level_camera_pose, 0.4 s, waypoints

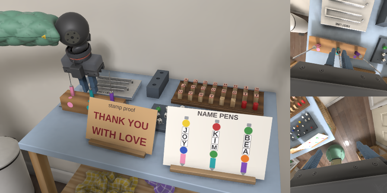R 355 224 443, 0 100 0, 85 0 -52, 110. L -186 464 783, 7 98 18, 94 0 -33, 21. Camera 553, -2 54 84, 100 3 0
R589556361500600500585500448110 L454616446507598518594500467021

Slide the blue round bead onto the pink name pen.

L454612446507598518594500467021
